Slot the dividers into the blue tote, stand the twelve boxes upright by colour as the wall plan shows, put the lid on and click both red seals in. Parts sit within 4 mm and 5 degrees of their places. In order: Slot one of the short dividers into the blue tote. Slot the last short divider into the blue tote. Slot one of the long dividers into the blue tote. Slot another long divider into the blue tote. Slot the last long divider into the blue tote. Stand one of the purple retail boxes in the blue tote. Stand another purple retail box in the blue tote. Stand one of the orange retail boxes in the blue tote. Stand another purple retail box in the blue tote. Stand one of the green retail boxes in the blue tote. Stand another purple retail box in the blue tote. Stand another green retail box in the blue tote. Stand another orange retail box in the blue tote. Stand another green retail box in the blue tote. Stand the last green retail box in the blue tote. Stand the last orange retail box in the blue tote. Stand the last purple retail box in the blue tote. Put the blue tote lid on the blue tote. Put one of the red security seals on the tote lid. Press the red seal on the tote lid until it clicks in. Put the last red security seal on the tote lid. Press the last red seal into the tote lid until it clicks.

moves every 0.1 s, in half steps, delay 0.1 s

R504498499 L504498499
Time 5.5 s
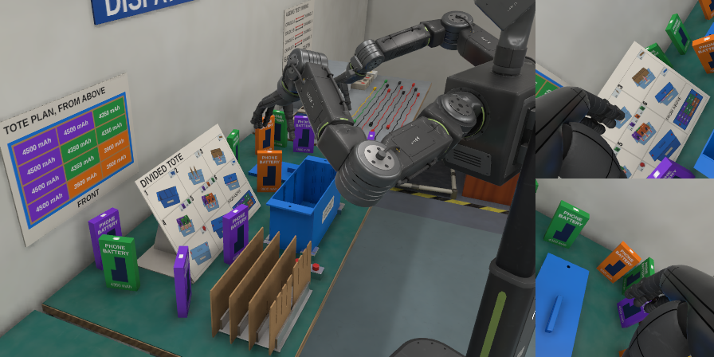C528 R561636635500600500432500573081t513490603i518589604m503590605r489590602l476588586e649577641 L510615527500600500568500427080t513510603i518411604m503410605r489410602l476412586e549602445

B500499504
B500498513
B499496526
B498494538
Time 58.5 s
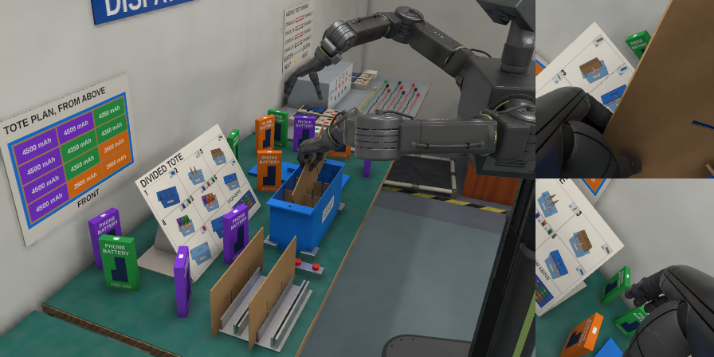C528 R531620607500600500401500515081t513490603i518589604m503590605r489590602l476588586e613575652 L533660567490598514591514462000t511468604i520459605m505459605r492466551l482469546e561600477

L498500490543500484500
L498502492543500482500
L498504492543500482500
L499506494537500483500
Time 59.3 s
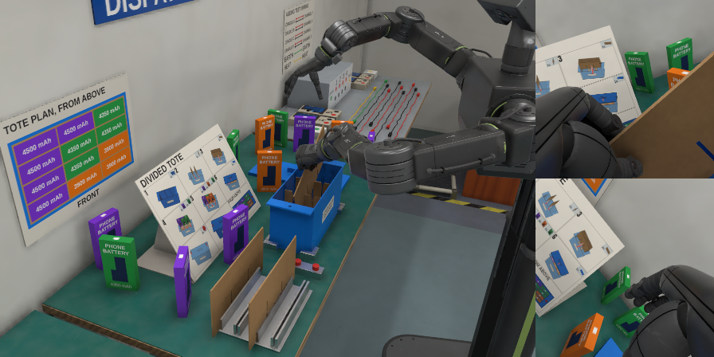C528 R531620607500600500401500515081t513490603i518589604m503590605r489590602l476588586e613576652 L533659566504588547593513467000t511471604i519460604m505460604r492465548l482468546e564608464

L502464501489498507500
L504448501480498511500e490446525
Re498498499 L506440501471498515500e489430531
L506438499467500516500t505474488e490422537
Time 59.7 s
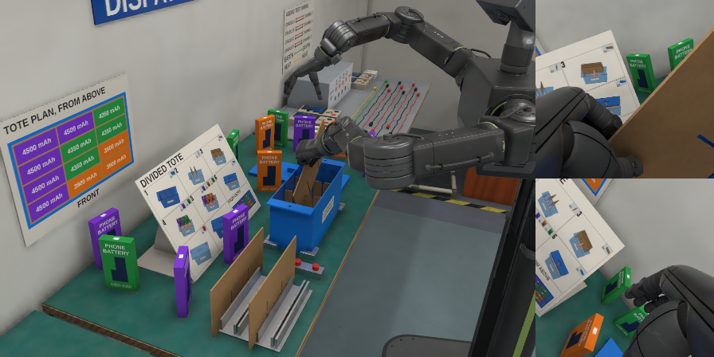C528 R531620607500600500401500515081t513490603i518589604m503590605r489590602l476588586e613575652 L533653566501591540593514466000t511470604i520460605m505460605r492466550l482468546e563601466

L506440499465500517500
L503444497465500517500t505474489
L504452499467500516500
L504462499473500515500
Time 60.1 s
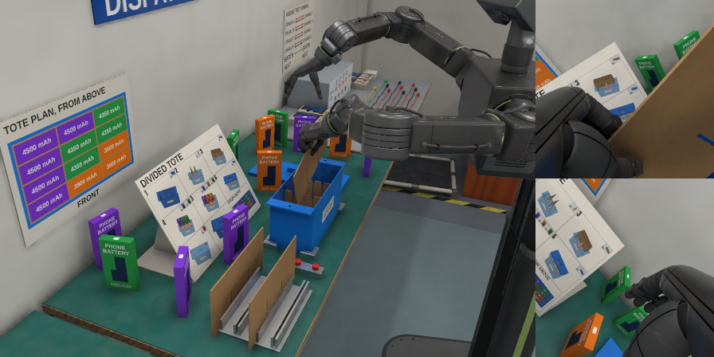C528 R531620607500600500401500515081t513490603i518589604m503590605r489590602l476588586e613575652 L533644565492597522592516463000t511470604i520461604m505460605r492466550l482468546e562590473

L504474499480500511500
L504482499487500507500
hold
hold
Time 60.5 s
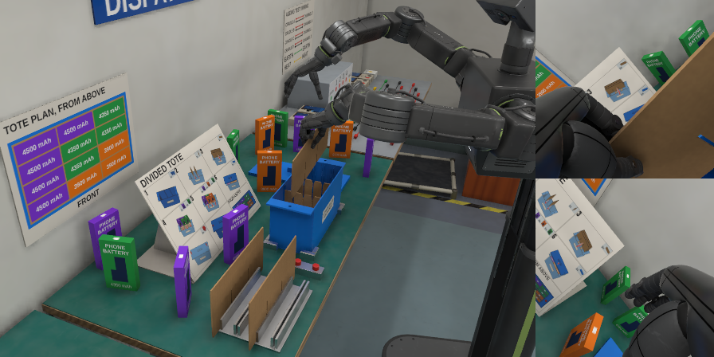C528 R531620607500600500401500515081t513490603i518589604m503590605r489590602l476588586e613575652 L533640565486598511591517461000t511470605i520461604m505460605r492466550l482468546e562585476

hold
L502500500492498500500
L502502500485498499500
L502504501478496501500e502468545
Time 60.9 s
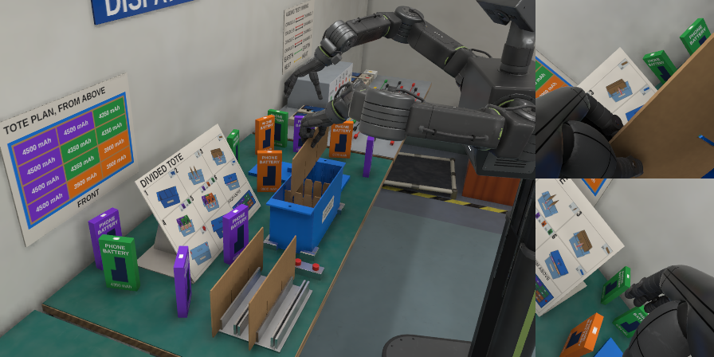C528 R531620607500600500401500515081t513490603i518589604m503590605r489590602l476588586e613575652 L533640565486599508591516461000t511470605i520461604m505460605r492466551l482468546e562585478

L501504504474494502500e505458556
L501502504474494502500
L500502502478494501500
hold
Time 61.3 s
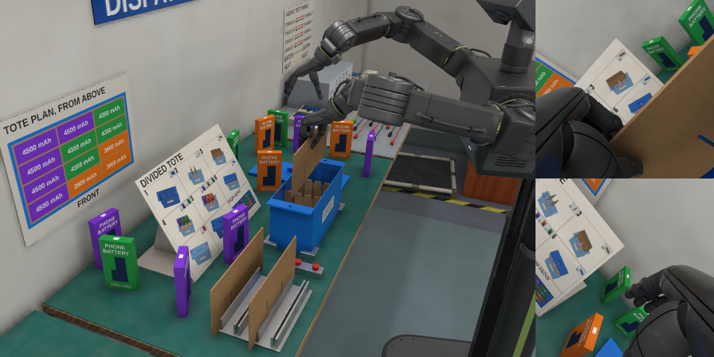C528 R531620607500600500401500515081t513490603i518589604m503590605r489590602l476588586e613575652 L533641565485599494592512462000t511470605i520461604m505460605r492466551l482468546e563579486

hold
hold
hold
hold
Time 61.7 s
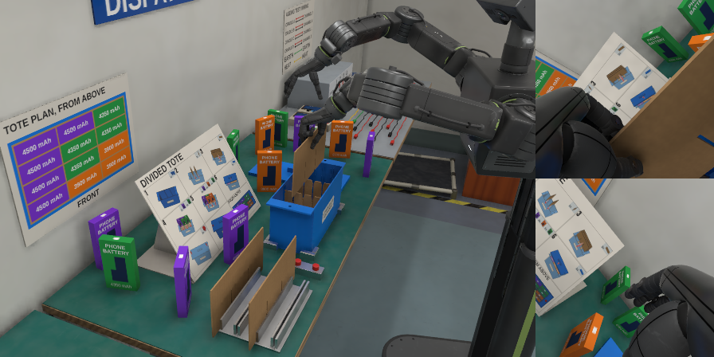C528 R531620607500600500401500515081t513490603i518589604m503590605r489590602l476588586e613575652 L533641565485598490592510463000t511470605i520461604m505460605r492466551l482468546e563578487

hold
L502508500
L502518500500500498500
L502526500e498508509
L502528500e497510507
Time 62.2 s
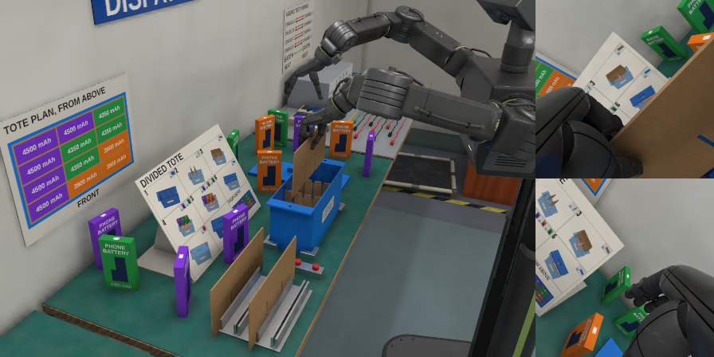C528 R531620607500600500401500515081t513490603i518589604m503590605r489590602l476588586e613575652 L533643565486598489592509463000t511470605i520461604m505460605r492466551l482468546e562580488

L502526500
L501524498
L501518498
hold
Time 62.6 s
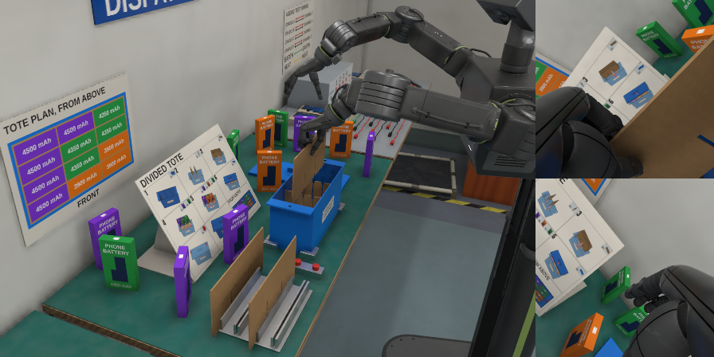C528 R531620607500600500401500515081t513490603i518589604m503590605r489590602l476588586e613575652 L533647566486598489592509463000t511470605i520461604m505460605r492466551l482468546e562581489

hold
hold
hold
L503520497
L503544497
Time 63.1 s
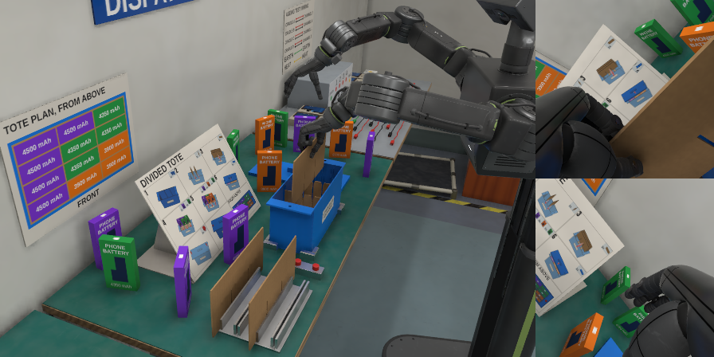C528 R531620607500600500401500515081t513490603i518589604m503590605r489590602l476588586e613575652 L533648566486598489592509463000t511470605i520461604m505460605r492466551l482468546e562582489

L501572498
L501586498e492554518
L501594498e494556516
L503598497e496556517
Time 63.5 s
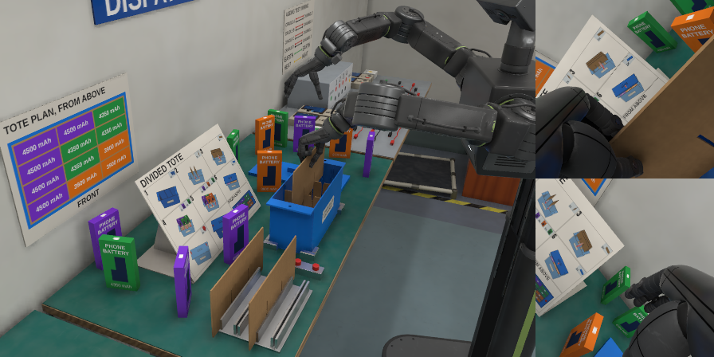C528 R531620607500600500401500515081t513490603i518589604m503590605r489590602l476588586e613575652 L533660566486598489592509463000t511470605i520461604m505460605r492466551l482468546e561590491

L503598497
L503596497
L503584497
L501568498
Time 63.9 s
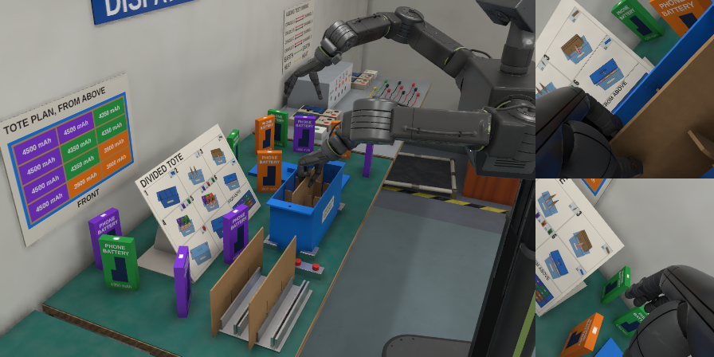C528 R531620607500600500401500515081t513490603i518589604m503590605r489590602l476588586e613576652 L533676566486598489592509463000t511470605i520461604m505460605r492466551l482468546e560600494

L501542498
hold
hold
hold
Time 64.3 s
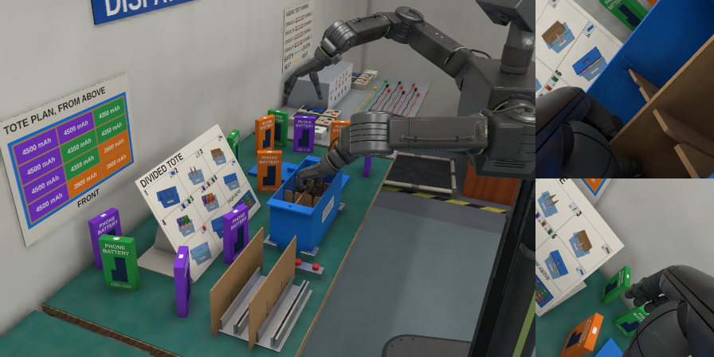C528 R531620607500600500401500515081t513490603i518589604m503590605r489590602l476588586e613576652 L533683565486598489592509463000t511470605i520461604m505460605r492466551l482468546e560604495

hold
Lt503486496i498506498m500506497
Lt501500500i500501500m500501500
Lt500501500i500499500m500499500
Lt500501499i500498500m499498499
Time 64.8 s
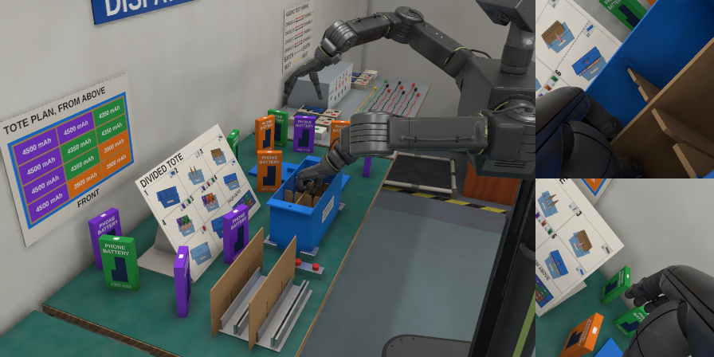C528 R531620607500600500401500515081t513490603i518589604m503590605r489590602l476588586e613576652 L533683565486598489592509463001t511473605i520460605m505459605r492466551l482468546e560604495

Lt500501499i500497499m500497499
Lt500501499i501494501m500497500
Lt501505500i501487500m500490501r500500502l500500501
Lt501503500i500489500r500500503
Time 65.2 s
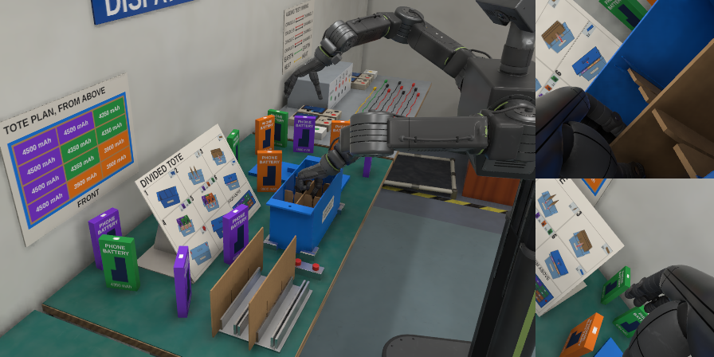C528 R531620607500600500401500515081t513490603i518589604m503590605r489590602l476588586e613576652 L533683565486598489592509463008t511475604i520455605m505455605r492466551l482468546e560604495

Lt501500500i500493500r500500504l500499503
Lt501497500r500500502
Lm501499500r500500502
hold
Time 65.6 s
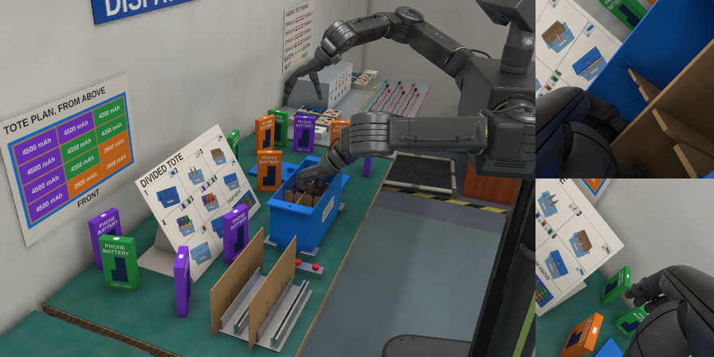C528 R531620607500600500401500515081t513490603i518589604m503590605r489590602l476588586e613576652 L533683565486598489592509463014t513474604i520447605m505448605r492466555l482468549e560604495

Ll500500501
L501498498
L501492498
L501482498r499501501
L501468498
L501452498
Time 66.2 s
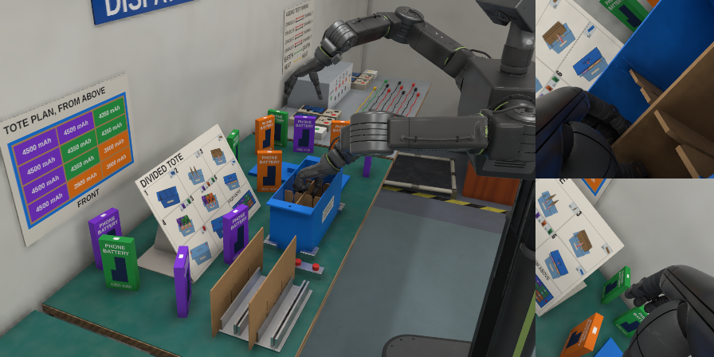C528 R531620607500600500401500515081t513490603i518589604m503590605r489590602l476588586e613576652 L533681565486598489592509463014t513474604i520447605m506448605r492466556l482468550e560603494

L503440497
L503434497r500499500
L501442498
hold
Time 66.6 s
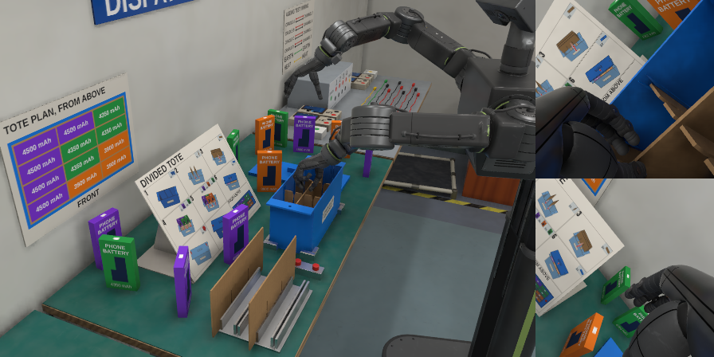C528 R531620607500600500401500515081t513490603i518589604m503590605r489590602l476588586e613576652 L533672565486598490592509463014t513474604i520448605m506448605r491466556l482468550e560597492

hold
hold
hold
L501478494t500503500i500497500m500497500
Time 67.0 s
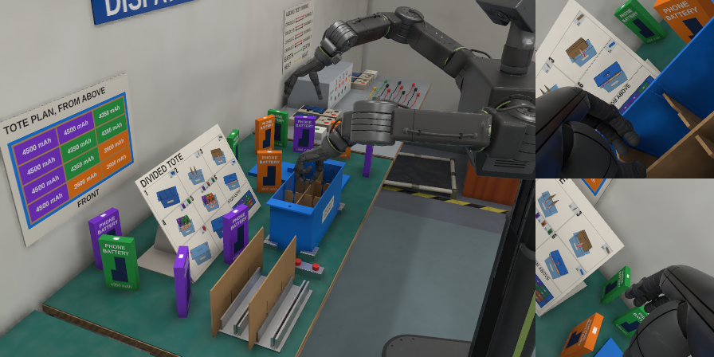C528 R531620607500600500401500515081t513490603i518589604m503590605r489590602l476588586e613576652 L533669565486598489592509463014t513474604i520448605m506448605r491466556l482468550e560596492

L497458486t500507500i500493500m500493500
L482448459502500500500
L467454430504500499500e503466427
L452472402506502499500e507478400
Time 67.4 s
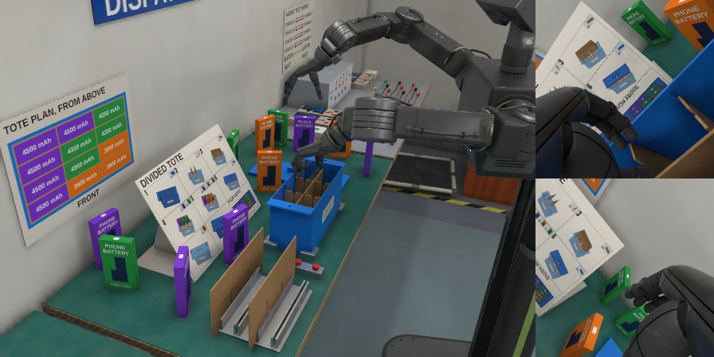C528 R531620607500600500401500515081t513490603i518589604m503590605r489590602l476588586e613576652 L530663561486599490592509463027t513480605i520441605m506441605r491466556l482468550e560592485

L442490386506502501500e513488390
L438502377506502501500e520498384
L437508373506502501500e525506389
L437508375508502500500e529506398
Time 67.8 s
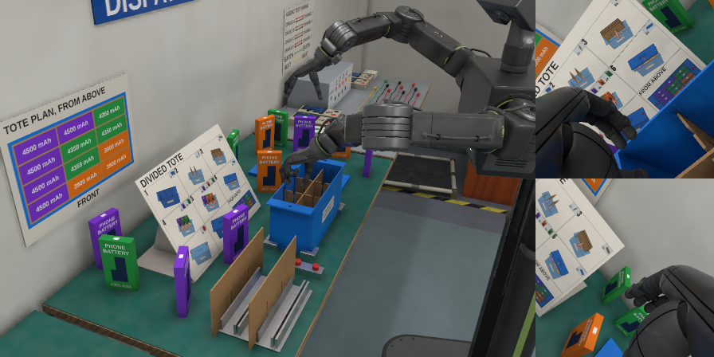C528 R531620607500600500401500515081t513490603i518589604m503590605r489590602l476588586e613575652 L520662542486599494592511462027t512481604i520441605m506441605r491466556l482468550e563591467

L437510375506502501500e533506406
L437508375506502501500e535504416
L437508373506502501500e537508421
L437508373506502501500e535506432
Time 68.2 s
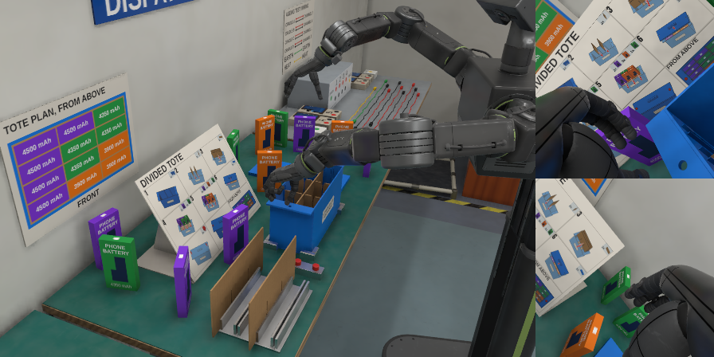C528 R531620607500600500401500515081t513490603i518589604m503590605r489590602l476588586e613575652 L510663522486599498591512461027t512481604i520441605m506441605r491466556l482468550e569591452

L437508375508502500500
L437508375508502500500e533514447
L438508377507502503500e527514459
L438508379507502503500e523524466
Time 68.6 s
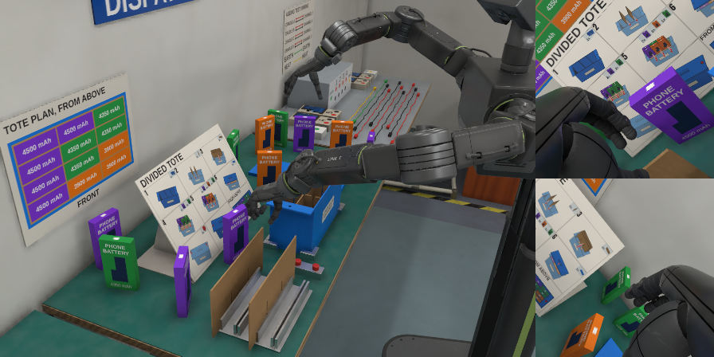C528 R531620606500600500401500515081t513490603i518589604m503590605r489590602l476588586e613575652 L499665502487599503591513460027t512481604i520441605m506441605r491466556l482468550e574593442

L442508384e513526478
L449506399504500501500e512528483
L460504419505500503500e504522493
L475502448e500516498
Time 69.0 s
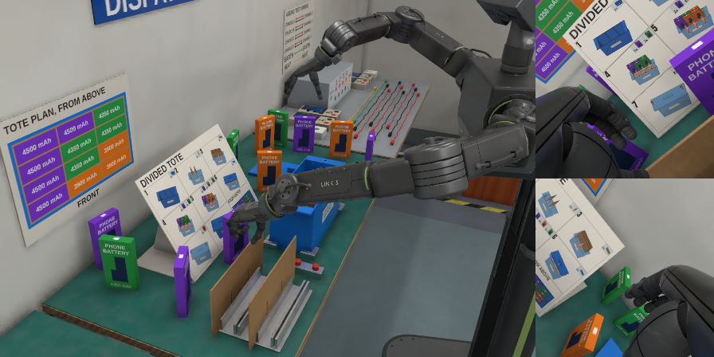C528 R531620606500600500401500515081t513490603i518589604m503590605r489590602l476588586e613575652 L490667485486599506590515460027t512481604i520441605m506441605r491466556l482468550e577597438

L488498474
hold
L502498500
hold
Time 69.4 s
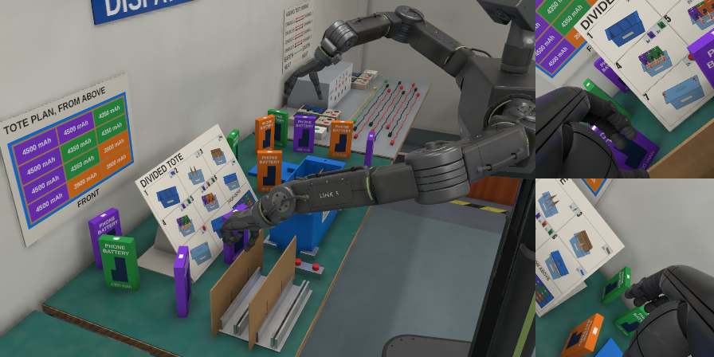C528 R531620606500600500401500515081t513490603i518589604m503590605r489590602l476588586e613575652 L488667481485599507590516460027t512481604i520441605m506441605r491466556l482468550e577598438

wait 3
L505500503
hold
hold
L505498503
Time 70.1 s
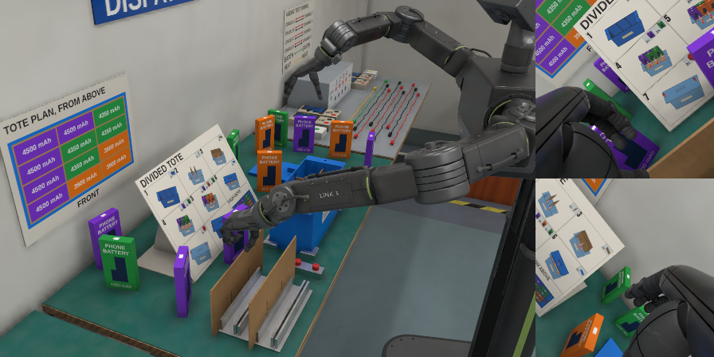C528 R531620606500600500401500515081t513490603i518589604m503590605r489590602l476588586e613575652 L488667481485599507590516460027t512481604i520441605m506441605r491466556l482468550e577598438

hold
hold
hold
L507528503500500498500t500495500i500504500m500505500
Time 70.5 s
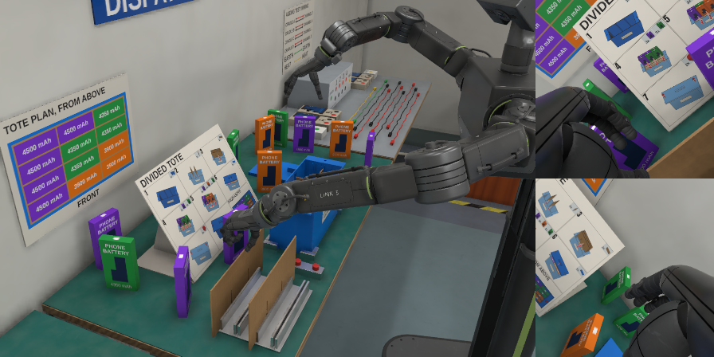C528 R531620606500600500401500515081t513490603i518589604m503590605r489590602l476588586e613575652 L489667482485599507590516460027t512481604i520441605m506441605r491466556l482468550e577597438

L507554504
L507570504t500495500i500504500m500505500
L504566501t500496500i500505500m500505500
L504544501t500496500m500505500
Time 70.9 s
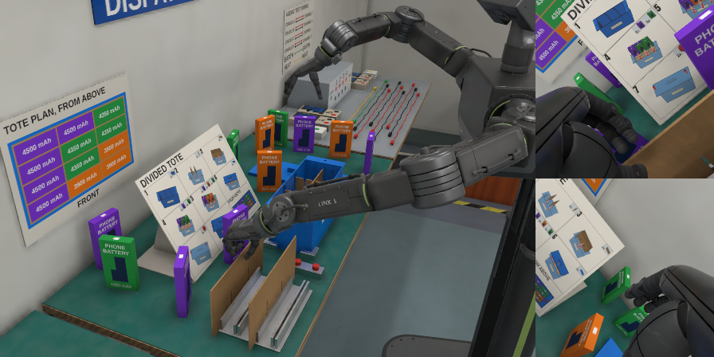C528 R531620606500600500401500515081t513490603i518589604m503590605r489590602l476588586e613575652 L489676482486599507590515460016t513475604i520445605m506447605r491466556l482468550e576602440

Lt500496500i500505500m500505500
Lt500496500i499505500m500506500
Lt500496500i500505500m500506500
Lt500495500i500505500m500506500
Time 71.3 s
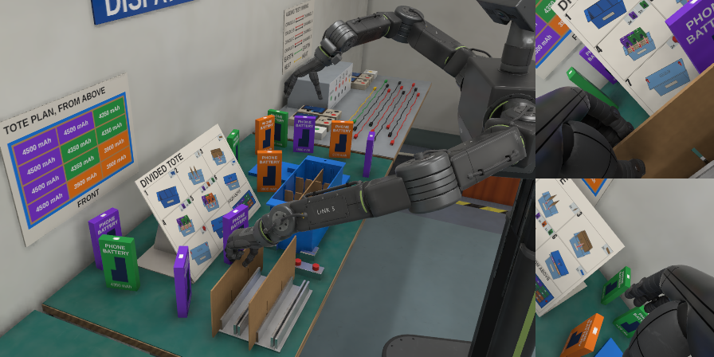C528 R531620606500600500401500515081t513490603i518589604m503590605r489590602l476588586e613575652 L489679482486599507590515460005t513471605i520452605m506454606r491466556l482468550e575604441

Lt500495500i500505500m500505500
Lt500495500i500505500m500501499
Lt501489496i499504498m499506496r500500499
Lt503478489i497509495m498512493r500500497l501499498
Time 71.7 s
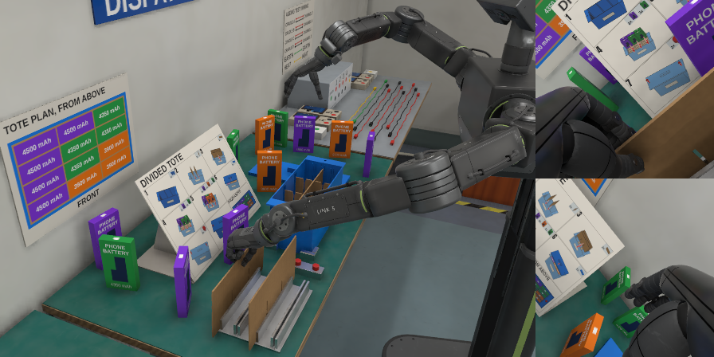C528 R531620606500600500401500515081t513490603i518589604m503590605r489590602l476588586e613575652 L489679482486599507590515460000t513468605i521456606m506456606r491466556l482468550e575604441

Lt504470482i496514492m498516490
Lt504471483
Lt504471484m497517490r500500498l501500498
Lt505472485i499515493r500500498
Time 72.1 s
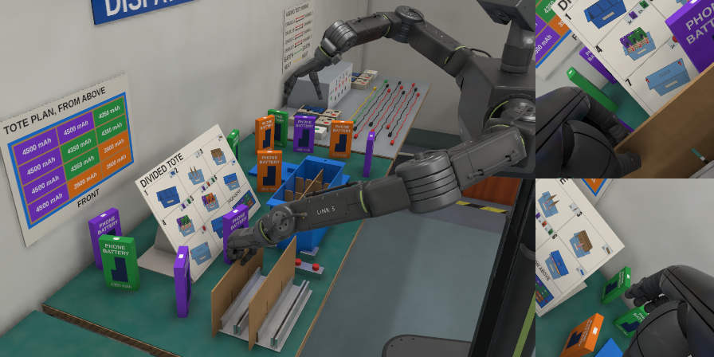C528 R531620606500600500401500515081t513490603i518589604m503590605r489590602l476588586e613575652 L489679482486599507590515460000t512466604i517456605m505456605r491466553l482467547e575604441

Lr500500498l500500498
hold
Li498513493r500500498l500500498
hold
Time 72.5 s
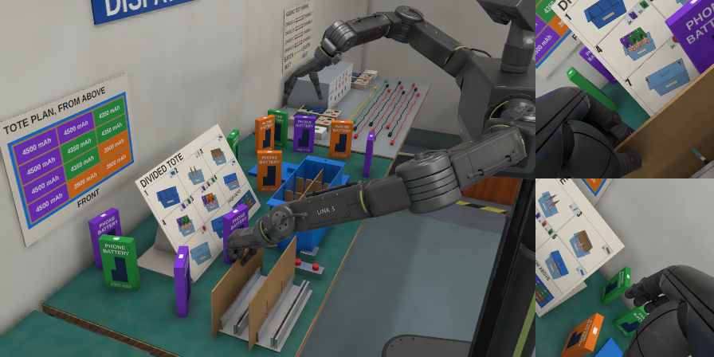C528 R531620606500600500401500515081t513490603i518589604m503590605r489590602l476588586e613575652 L489679482486599507590515460000t512466604i518456605m505457605r491466551l482467545e575604441

hold
L502498500t505471484i501514493r500499498l500499499
hold
hold
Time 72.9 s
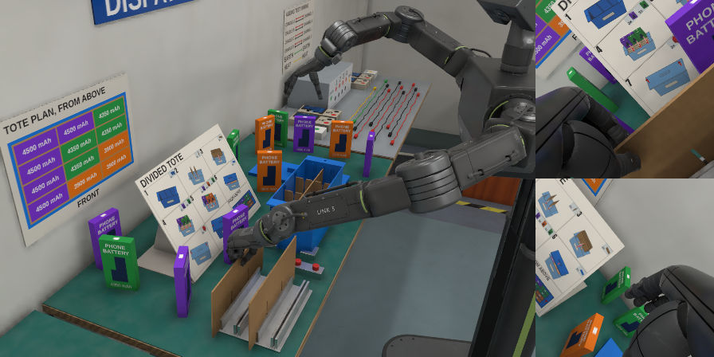C528 R531620606500600500401500515081t513490603i518589604m503590605r489590602l476588586e613575652 L489679482486599507590515460000t512466604i519457604m505457605r491465549l482466544e575604441

Lt504471484i498512494r500499498l500499499
hold
Ll502502502
L504498501
hold
Ll501501501
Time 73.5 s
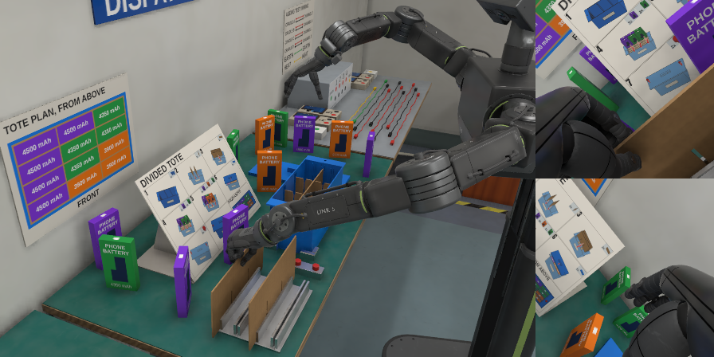C528 R531620606500600500401500515081t513490603i518589604m503590605r489590602l476588586e613575652 L489679482486599507590515460000t512466604i518456604m505457605r492465547l483468545e575604441

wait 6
L504486501
L504474501
L504454501
L502436501e506466490
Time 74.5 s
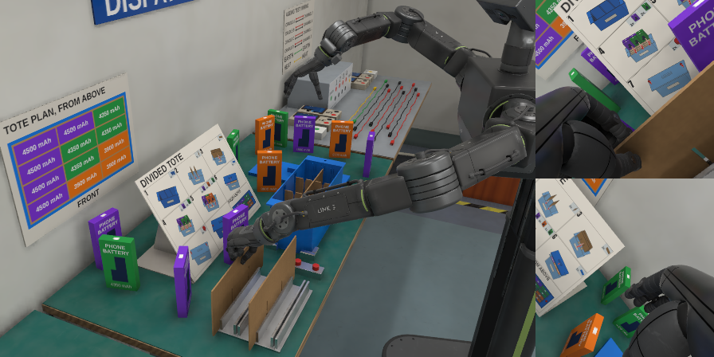C528 R531620606500600500401500515081t513490603i518589604m503590605r489590602l476588586e613575652 L489676482486599506590515460000t512466604i518456604m505457605r492465547l483468545e576602440

L502416501
L502398501
L505380505
L509366512
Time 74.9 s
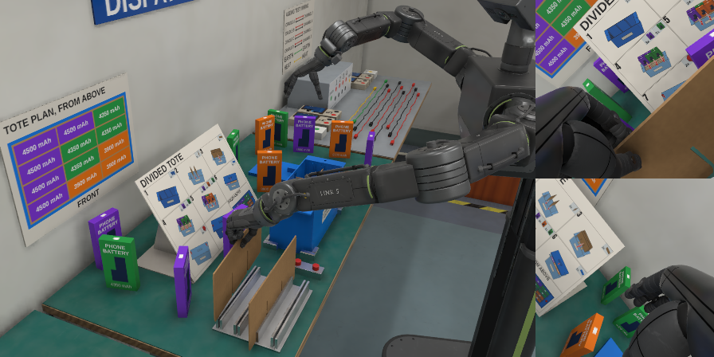C528 R531620606500600500401500515081t513490603i518589604m503590605r489590602l476588586e613575652 L489661482486599506590515460000t512466604i518456604m505457605r492465547l483468545e578595437

L518366533e513444493
L528376557500500500500e509440502
L541398585
L550420607
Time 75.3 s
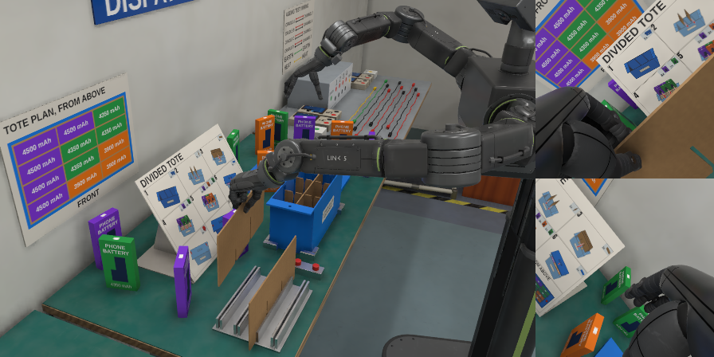C528 R531620606500600500401500515081t513490603i518589604m503590605r489590602l476588586e613575652 L492641489486599506590516460000t512466604i518456604m505457605r492465547l483468545e581586436

L558442622
L562458629
L562474631e471468550
L562484633e465472560
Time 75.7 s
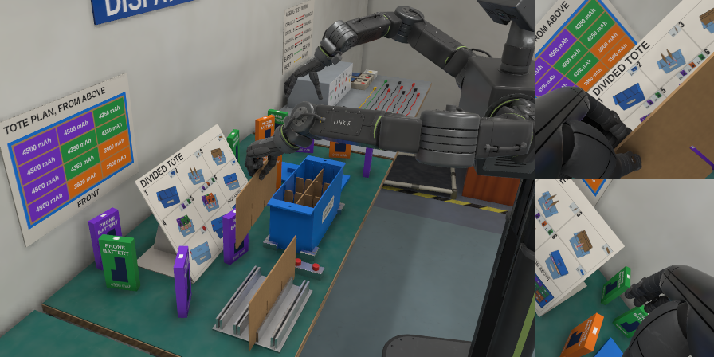C528 R531620606500600500401500515081t513490603i518589604m503590605r489590602l476588586e613575652 L502633510486599506591515460000t512466604i518456605m505457605r492465547l483468545e578580441

L562492633e463474568
L564498633e460480575
L564500633e460484583
L564502633e460486592
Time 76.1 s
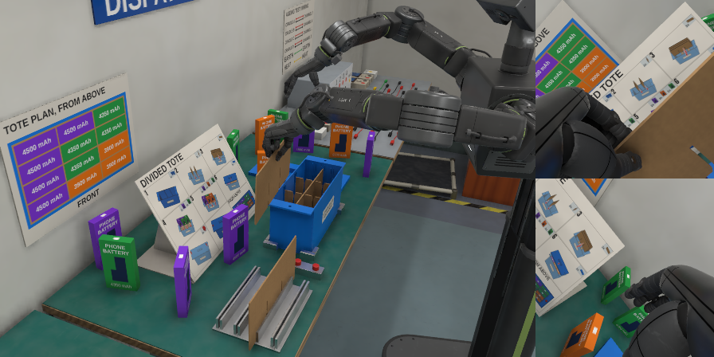C528 R531620607500600500401500515081t513490603i518589604m503590605r489590602l476588586e613575652 L511632531486599506591515460000t512466604i518456605m505457605r492465547l483468545e572576453

L564504633e462490599
L562506631e466494607
L562508629e471498610
L560512623e477500610
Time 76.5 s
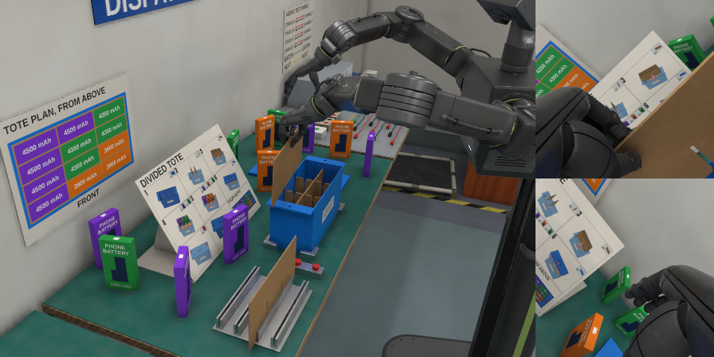C528 R531620607500600500401500515081t513490603i518589604m503590605r489590602l476588586e613575652 L521633553486599506591515460000t512466604i518456605m505457605r492465547l483468545e566574469

L552510605
L542510582
L526504549
L516502523
